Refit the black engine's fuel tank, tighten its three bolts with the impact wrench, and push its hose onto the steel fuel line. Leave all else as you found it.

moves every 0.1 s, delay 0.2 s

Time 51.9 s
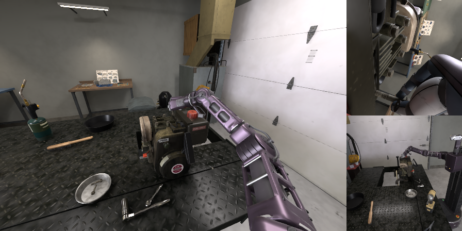C526 R498569402474551582405500469000t513530605i514546606m505537557r492535551l482534546e562570323 E468526

hold
R500501499
R500502499t502507498i501493498
R499502499m500500499r500500499
R499502499t502508498i501492497l501500499
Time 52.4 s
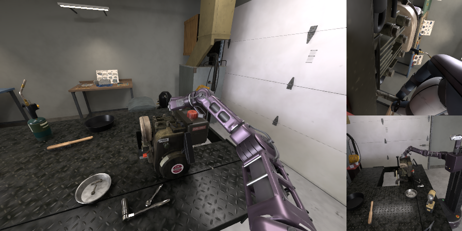C526 R499569402474551582405500469000t513531605i514546606m505537557r492535551l482534546e562571323 E468526

R499502499m500500498r500500498
R499502499t503508498
R499502499l500500499
R499502499r500501499
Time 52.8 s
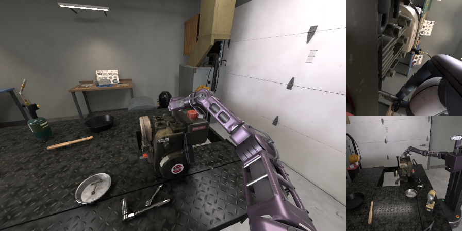C526 R499570402474551582405500469000t512531605i514546605m505537556r492535549l482534545e562571323 E468526

R500502499
hold
hold
R499501499
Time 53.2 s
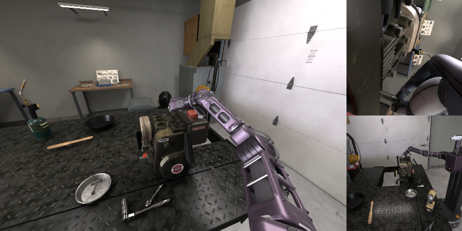C526 R499570402474551582405500469000t512531605i514546605m505537555r492536548l482534544e562571323 E468526

R499500499
R499499499
R499498499
R499498499
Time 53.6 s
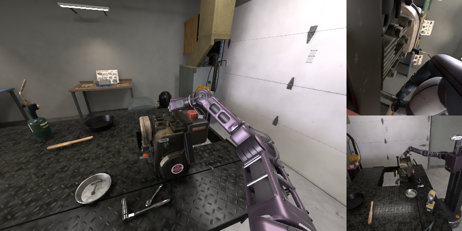C526 R499570402474551582405500469000t513531605i514546605m505537555r492536548l482534544e562571323 E468526

Rt503508498i501494498
Rt502506498i501496499r500499501
Rm500500501l500500501
Rt501506498r500499502
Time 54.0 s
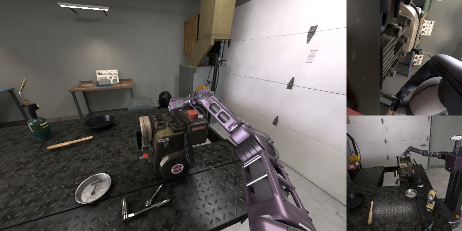C526 R499570402474551582405500469000t514531605i514546605m505537555r492536548l482534544e562571323 E468526

Rt501505499i501494498l500500501
hold
R500498499
R500497499
